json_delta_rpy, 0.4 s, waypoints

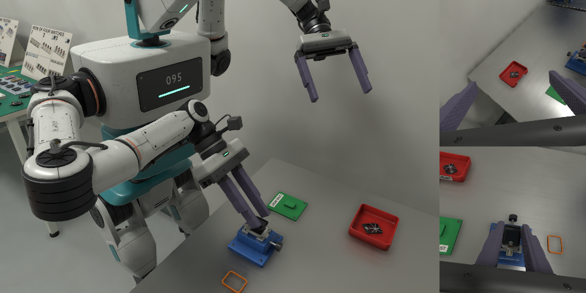R 460 -46 85, 70 8 -71, 12 -99 1, 31. L 458 272 279, 66 -41 -63, -59 -80 -10, 128. Base. Camera 726 -462 556, -58 63 -52, 73 68 1

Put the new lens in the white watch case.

{"right": {"position": {"x": 0.6, "y": -0.9, "z": -5.1}, "rotation": {"roll": -0.1, "pitch": 0.0, "yaw": -0.1}, "grip": 0.00}, "left": {"position": {"x": 0.1, "y": 0.2, "z": -0.2}}, "base": {"forward": -0.2, "left": 0.0, "turn_left": 0.0}}
